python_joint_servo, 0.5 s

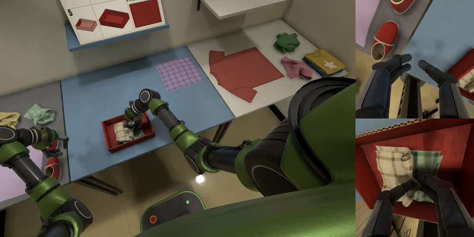R joints -14 18 75 53 -79 102, 572 22 34, 1 25 -97, -3 -97 -25, 0, tips 0 -6 143, 12 8 145, -12 7 145. L joints 23 17 95 41 -105 106, 550 342 112, -1 0 -100, 43 -90 0, 14, tips 0 16 146, 12 -15 146, -12 -15 147. Torso joints 653. Base. Camera 95 -26 842, 46 -21 -86, -41 -91 0
right.servo_j([-0.237, 0.322, 1.308, 0.926, -1.384, 1.774])
right.gripper.move(0.000)
right.move_thumb(0.000, -0.006, 0.143)
right.move_index(0.012, 0.008, 0.145)
right.move_middle(-0.012, 0.007, 0.145)
left.servo_j([0.398, 0.290, 1.657, 0.723, -1.829, 1.856])
left.gripper.move(0.014)
left.move_thumb(0.000, 0.016, 0.146)
left.move_index(0.012, -0.015, 0.146)
left.move_middle(-0.012, -0.015, 0.147)
torso.move(0.653)
base.move(0.000, 0.000, 0.000)

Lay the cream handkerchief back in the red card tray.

right.servo_j([-0.256, 0.329, 1.347, 0.803, -1.426, 1.840])
right.gripper.move(0.025)
right.move_thumb(0.000, -0.021, 0.145)
right.move_index(0.012, 0.021, 0.147)
right.move_middle(-0.012, 0.021, 0.147)
left.move_thumb(0.000, 0.016, 0.145)
